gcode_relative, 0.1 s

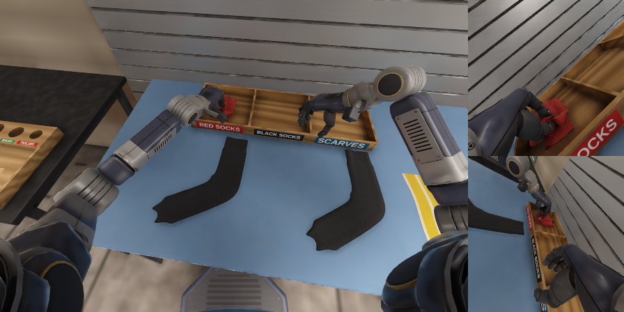R 523 -239 928, 0 1 -100, 73 69 0, 48, tips 15 15 124, 21 79 125, 4 78 125, -12 79 121, -28 81 109. L 696 52 852, 39 -17 -91, -83 36 -42, 2, tips 15 -35 125, 21 -52 126, 8 -52 127, -13 -48 122, -28 -49 109. Base. Head 0 55. Camera 106 -1 1377, 57 0 -82, 0 -100 0

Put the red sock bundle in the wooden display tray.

T2 G91 G1 X-1.5 Y0.8 Z-0.4 A0.0 B0.0 C0.0 S0.0
